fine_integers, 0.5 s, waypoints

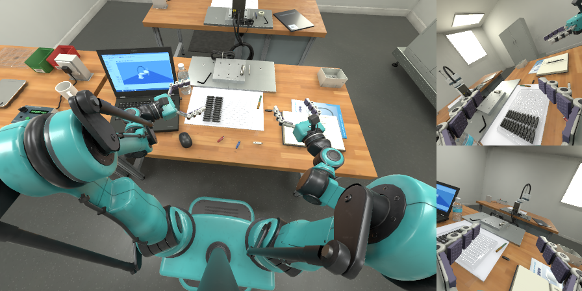R 515 -224 1013, 94 34 -7, 34 -94 6, 116. L 520 144 1017, 62 -78 -7, -76 -58 -30, 116. Camera 38 7 1511, 47 5 -88, 11 -99 0
51543,-22404,101297,-21240,-4366,-19988,11599,52025,14407,101682,16910,-11521,18243,11600

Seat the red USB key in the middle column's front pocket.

51526,-22415,100583,-21242,-4367,-19996,11599,52000,14448,100982,16905,-11534,18253,11600
